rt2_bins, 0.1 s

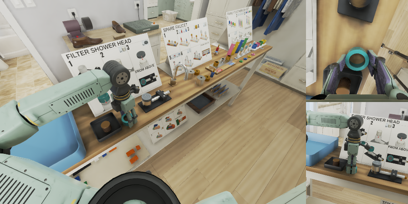R 595 -34 862, 0 0 -100, -86 -50 0, 56. Camera 231 -27 1339, 64 -23 -73, -34 -94 0

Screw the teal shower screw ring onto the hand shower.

0 128 128 139 128 128 132 156
